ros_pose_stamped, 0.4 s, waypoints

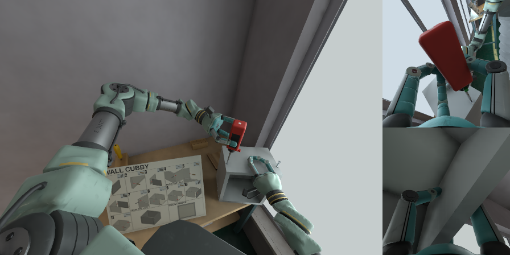R 554 -23 1056, 82 58 1, -1 0 100, 7, tips 0 -17 144, 4 8 145, -5 8 143. L 483 54 1205, -25 -96 -12, -97 25 3, 29, tips 0 38 145, 5 -14 141, -4 -15 139. Base. Head 28 36. Camera 99 41 1505, 71 38 -59, 47 -88 0
right_pose: {position: {x: 0.5541, y: -0.0226, z: 1.0563}, orientation: {x: 0.324, y: 0.625, z: 0.630, w: 0.328}}
right_gripper: {position: 0.0074}
right_thumb: {thumb_x: 0.0000, thumb_y: -0.0173, thumb_z: 0.1442}
right_index: {index_x: 0.0037, index_y: 0.0076, index_z: 0.1448}
right_middle: {middle_x: -0.0049, middle_y: 0.0079, middle_z: 0.1426}
left_pose: {position: {x: 0.4834, y: 0.0545, z: 1.2051}, orientation: {x: 0.466, y: -0.584, z: 0.397, w: 0.533}}
left_gripper: {position: 0.0292}
left_thumb: {thumb_x: 0.0000, thumb_y: 0.0377, thumb_z: 0.1449}
left_index: {index_x: 0.0053, index_y: -0.0138, index_z: 0.1405}
left_middle: {middle_x: -0.0036, middle_y: -0.0149, middle_z: 0.1394}
base: {forward: 0.0000, left: 0.0000, turn_left: 0.000}
head: {pan: 0.488, tilt: 0.629}

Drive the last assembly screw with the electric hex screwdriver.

right_pose: {position: {x: 0.5559, y: -0.0223, z: 1.0522}, orientation: {x: 0.324, y: 0.630, z: 0.628, w: 0.322}}
right_gripper: {position: 0.0504}
right_thumb: {thumb_x: 0.0000, thumb_y: 0.0207, thumb_z: 0.1146}
right_index: {index_x: -0.0364, index_y: -0.0211, index_z: 0.0894}
right_middle: {middle_x: 0.0327, middle_y: -0.0187, middle_z: 0.0945}
left_pose: {position: {x: 0.4845, y: 0.0548, z: 1.2158}, orientation: {x: 0.465, y: -0.594, z: 0.393, w: 0.526}}
left_gripper: {position: 0.0272}
left_thumb: {thumb_x: 0.0000, thumb_y: -0.0091, thumb_z: 0.1192}
left_index: {index_x: -0.0264, index_y: 0.0152, index_z: 0.1019}
left_middle: {middle_x: 0.0248, middle_y: 0.0140, middle_z: 0.1039}
base: {forward: -0.0002, left: 0.0000, turn_left: 0.001}
head: {pan: 0.493, tilt: 0.629}
